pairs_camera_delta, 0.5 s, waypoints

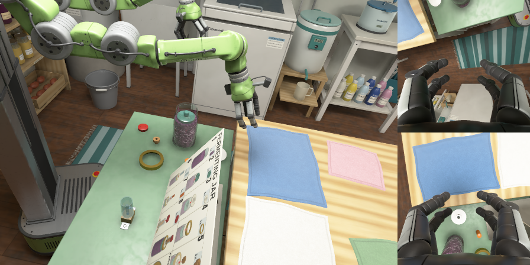R 172 -47 925, 32 78 54, -27 62 -74, 49, tips 18 -33 147, 18 33 147, -18 33 147, -18 -33 147. L -23 -362 1118, 13 78 62, -91 -16 39, 60, tips 18 38 147, 18 -37 146, -18 -37 146, -18 37 146. Base. Camera 802, 11 -74 -66

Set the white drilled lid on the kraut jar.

R: position x=-3 y=-1 z=-2 rotation rx=+0.0 ry=+0.1 rz=-0.1 grip=+1 thumb thumb_x=+0 thumb_y=+0 thumb_z=+0 index index_x=+0 index_y=+1 index_z=+0 middle middle_x=+0 middle_y=+0 middle_z=+0 ring ring_x=+0 ring_y=+0 ring_z=+0 | L: position x=-3 y=-1 z=-2 rotation rx=+0.0 ry=+0.2 rz=-0.2 grip=+1 index index_x=+0 index_y=+0 index_z=+0 middle middle_x=+0 middle_y=+0 middle_z=+0 ring ring_x=+0 ring_y=+0 ring_z=+0 | base forward=-2 left=+0 turn_left=+0.0
